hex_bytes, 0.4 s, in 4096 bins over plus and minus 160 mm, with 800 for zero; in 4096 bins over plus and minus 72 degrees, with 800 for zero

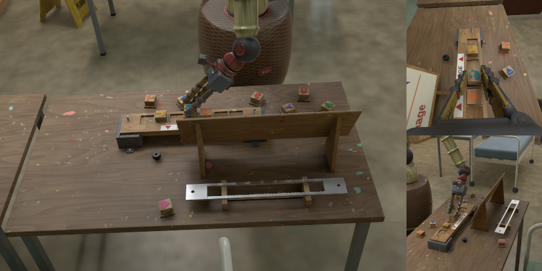R -113 1046 1219, -66 75 1, 1 -1 100, 35. Base. Camera 1160, -5 70 72, 100 7 0

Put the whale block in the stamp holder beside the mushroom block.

7F27F87F4800800800D22800800800
